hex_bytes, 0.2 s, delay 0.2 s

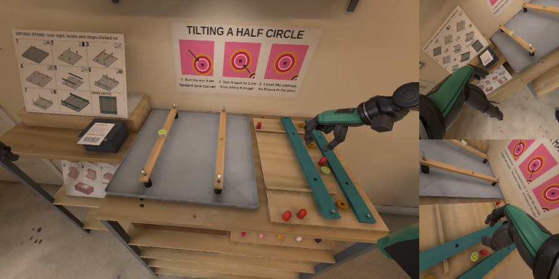R 335 360 378, 1 100 0, -66 1 75, 32, tips 15 23 124, 23 70 126, 6 70 125, -10 40 66, -21 39 60. L -405 273 178, 1 100 0, -11 0 -99, 96, tips 15 12 123, 21 -106 124, 4 -106 125, -13 -107 122, -28 -104 102. Base. Head -15 38. Camera 491, 2 68 73, 100 -2 0

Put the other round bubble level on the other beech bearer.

76973B9067FE8017F1AB5800800800800800800800800800800800800800800800800800800800800800000800800800800800800800800800800800800800800800800800800800800
